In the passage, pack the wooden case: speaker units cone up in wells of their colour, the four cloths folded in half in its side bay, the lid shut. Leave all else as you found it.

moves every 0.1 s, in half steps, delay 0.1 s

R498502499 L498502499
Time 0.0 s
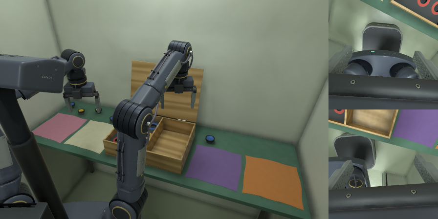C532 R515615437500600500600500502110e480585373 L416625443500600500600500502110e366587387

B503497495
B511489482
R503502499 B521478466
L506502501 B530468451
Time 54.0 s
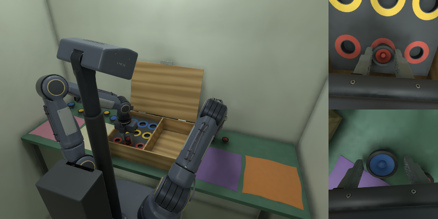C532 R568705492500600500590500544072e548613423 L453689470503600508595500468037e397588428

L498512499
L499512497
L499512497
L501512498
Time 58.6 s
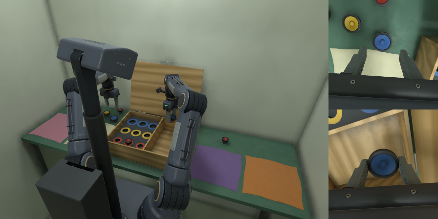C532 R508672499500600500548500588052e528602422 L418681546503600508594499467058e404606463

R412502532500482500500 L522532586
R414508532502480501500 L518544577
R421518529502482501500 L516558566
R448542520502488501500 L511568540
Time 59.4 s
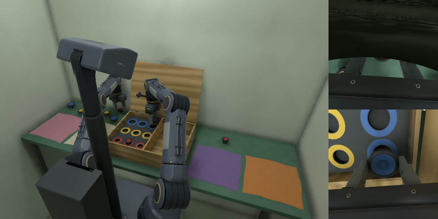C532 R484685508500600500533500594052e513612437 L423702567503600508594499467058e413637485

R501508498 L499516497
R501500498 L499508497
hold
hold
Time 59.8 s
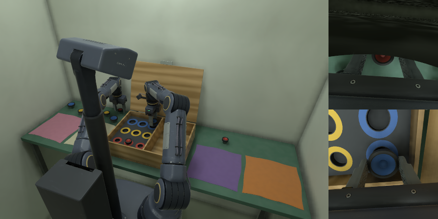C532 R484686508500600500533500594052e514613437 L423705567503600508594499467058e413637485

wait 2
R498504496
R496508495
R498510496
R499510497
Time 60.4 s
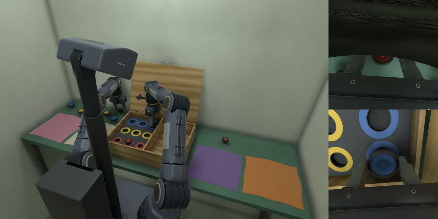C532 R484687508500600500533500594052e513613437 L423705567503600508594499467058e413637485

R501510498
R501510498
R501510498
R499510497
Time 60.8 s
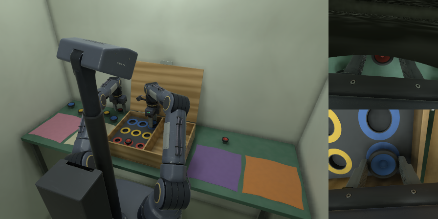C532 R484689508500600500533500594052e514614437 L423705567503600508594499467058e413637485

R499510497
R501510498
R501510498
R501510498
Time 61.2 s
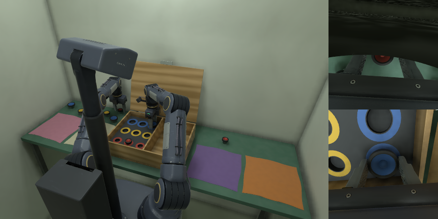C532 R484692508500600500533500594052e514614438 L423705567503600508594499467058e413637485

R501500498
hold
R499500497
hold
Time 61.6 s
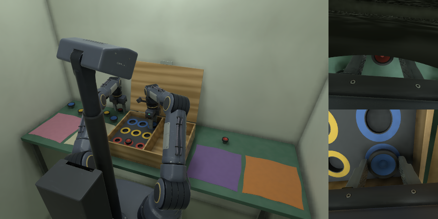C532 R484692508500600500533500594052e514614438 L423705567503600508594499467058e413637485

hold
hold
R501500498500500500510 L501500498500500500494
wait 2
L499500497
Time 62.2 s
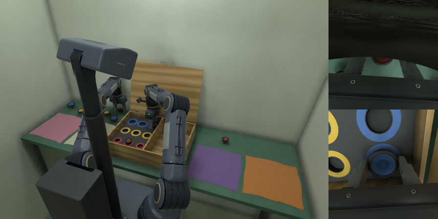C532 R484692508500600500533500594052e514614438 L423705567503600508594499467058e413637485

hold
L499500497500500500494
hold
L501500498500500500494
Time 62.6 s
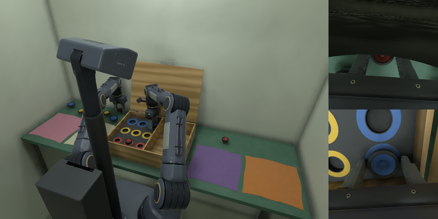C532 R484692508500600500533500594062e514614438 L423705567503600508594499467046e413637485

hold
L501500498500500500494
hold
L501500498500500500494
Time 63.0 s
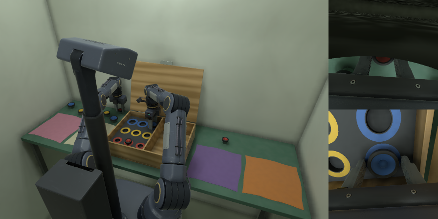C532 R484692508500600500533500594062e514614438 L423705567503600508594499467037e413637485

hold
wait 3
R499480497
R500454496 L499496497
R507430493 L498480496
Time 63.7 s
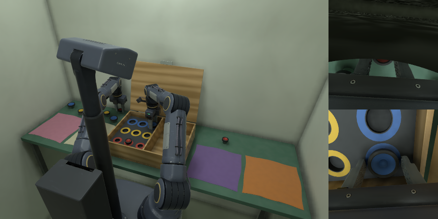C532 R484689508500600500533500594062e514613437 L423705567503600508594499467037e413637485

R519424488 L497456493
R546444479500502500500 L497432489
R575472471500506500495 L495420481
R591490467500508500500 L495420466502508501500
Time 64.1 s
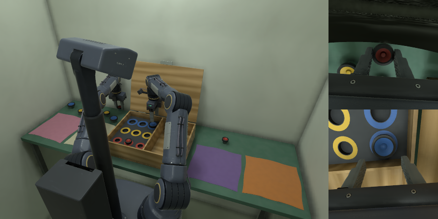C532 R488676506500600500533500594062e516609433 L423696566504600508594499467037e413634483

R591498467500506500500 L494436449500518500500
R592502465500506500500 L491452431500526500500
R592502465500506500500 L489466418500532500500
R592502465500506500500 L490472409500536500500
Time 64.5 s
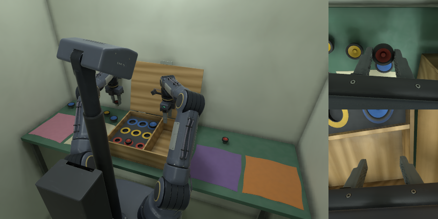C532 R508675499500600500538500593057e527603424 L421682556504600508590500457037e409618474

R590502469500506500500 L490476409498534499500
R594502466498506499500 L491476408498536499500
R594500466498506499500 L491476408498536499500
R590502469501506498500 L492478410499534502500
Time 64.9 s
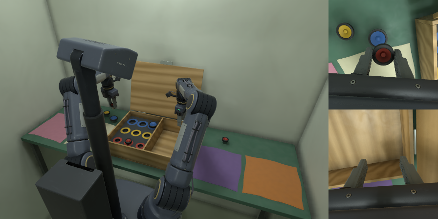C532 R528675492500600500542500591057e536601416 L419677537507600507576500435037e400603458

R591502467501506498500 L498482412499534502500
R592502465500506500500 L509486409498536499500
R592502470500506500500 L519490408498536499500
R593508480500504500500 L528494409500534500500
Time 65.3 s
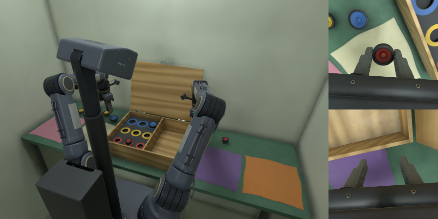C532 R547676486500600500546500589057e542600409 L419673518508600505556500417037e394595443

R593518490500504500500 L534498411500534500500
R592528503 L538500413497536501500
R587532516 L537500414497534501500
R585536522 L537500414500534500500
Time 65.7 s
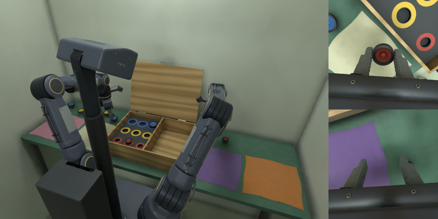C532 R567679484499600500548500588057e549603409 L426672499508600503533500406037e391590430

R585540522 L536502412500534500500
R576550519 L532512421498532499500
R563562516 L529524431498528499500
R537572509 L518546455498518499500
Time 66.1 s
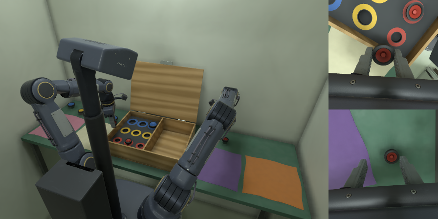C532 R584687488499600500548501588057e555613417 L434673482509600501509500400037e388589420

R515572502 L506562478
R503556499 L500558493
R498536499 L499542497
R498522499 L500522500
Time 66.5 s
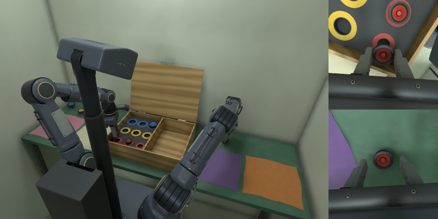C532 R589701490499600500548500588057e559620421 L436684476509600499501499400037e389589421

R498514499 L500508500
R499508497
hold
hold
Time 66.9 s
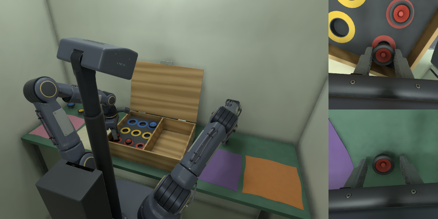C532 R589705490500600500548500588057e559621422 L436686476509600499501499400037e389589423

hold
L499504497
R500500500 L500506496
L500510496
L501512498
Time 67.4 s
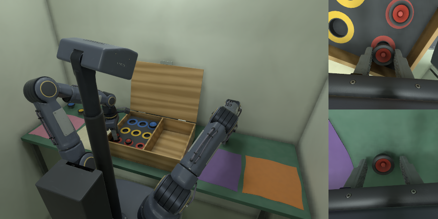C532 R589705490500600500548500588057e559621422 L436687476509600499501499400037e389589423

L500512500
L498510499
L499510497
L499512497
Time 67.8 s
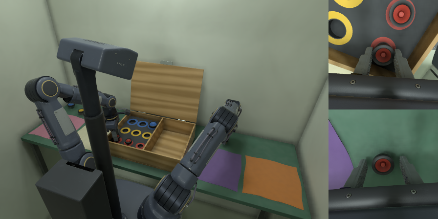C532 R589705490500600500548500588057e559621422 L436689476509600499501499400037e390589424

L498512499
L498512499
L501512498
L501512498
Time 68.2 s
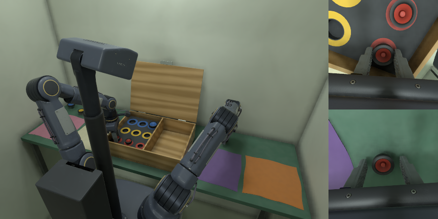C532 R589705490500600500548500588057e559621422 L436692476509600499501499400037e390590426

L498508499
L498500499
hold
hold
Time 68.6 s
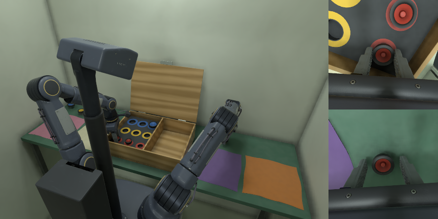C532 R589705490500600500548500588057e559621422 L436692476509600499501499400037e390590426

hold
hold
hold
R498500499500500500494 L499502497500500500511
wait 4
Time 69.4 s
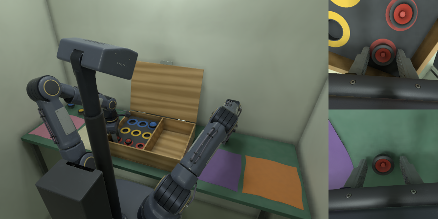C532 R589705490500600500548500588057e559621422 L436692476509600499501499400048e390590426

R501502498500500500494
hold
R499500497500500500494
hold
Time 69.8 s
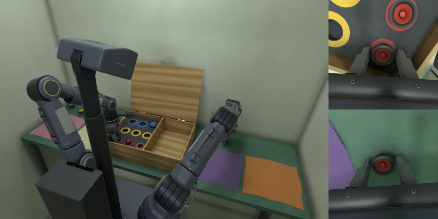C532 R590705490500600500548500588040e559621422 L436692476509600499501499400048e390590426

R498500499500500500494
hold
R500502500500500500494
hold
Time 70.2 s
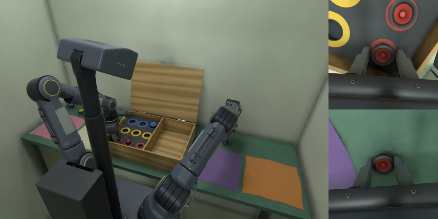C532 R589705490500600500548500588036e559621422 L436692476509600499501499400048e390590426

hold
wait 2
L500480500
R499498497 L500456500
R499478497 L498434503
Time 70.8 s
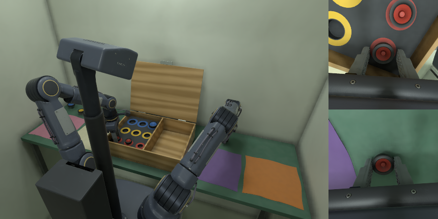C532 R589705490499600500548501588036e559621422 L436689476509600499501499400048e390590425

R498454496 L493426512
R494428494 L480442537501502503500
R486412489 L467466562502504504524
R466416479 L458488575500504504500
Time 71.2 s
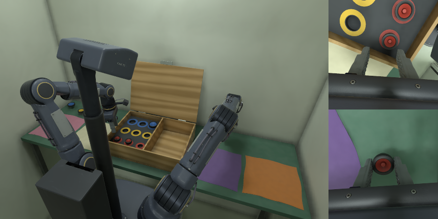C532 R589693489500600500548500587036e558618420 L434676481508600500500500400048e388589420

R443434470500500500500 L457498577500504504500
R427454462 L458504580501504506500
R418468458 L458504580501504506500
R414474456 L457504581501504506500
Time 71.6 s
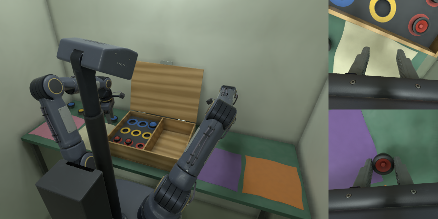C532 R576680482500600500548500587036e552607411 L425675498505600499497499400054e391591430

R414476456 L458504580502504504500
R413476458 L460504579504504505500
R410476459 L464508581503504507500
R409480465 L478520581
